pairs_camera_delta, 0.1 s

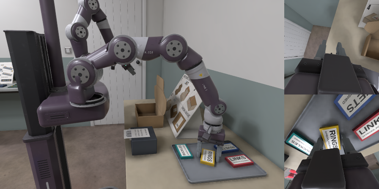R 277 256 673, 0 96 29, 91 12 -39, 63. L -68 -170 1179, 51 52 68, 25 67 -70, 36. Base. Camera 459, 0 -96 -29

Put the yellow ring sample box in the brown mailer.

R: position x=+0 y=+0 z=+1 rotation rx=-0.3 ry=+0.1 rz=-0.3 grip=-21 | L: position x=+0 y=+0 z=+0 | base forward=+0 left=+0 turn_left=+0.0
